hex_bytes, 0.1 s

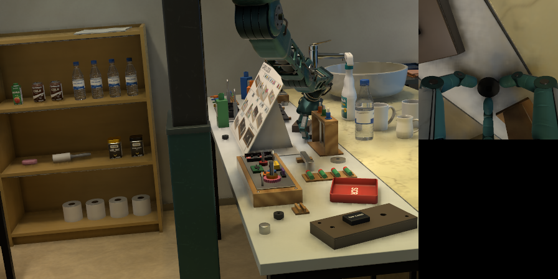R 342 553 1975, 0 100 -1, 45 -1 -89, 45, tips 0 -31 137, 27 15 136, -26 15 136. Base. Camera 1373, -2 26 97, 100 7 0

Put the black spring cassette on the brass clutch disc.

800800800800800800B23800800800800800800800800800800800800
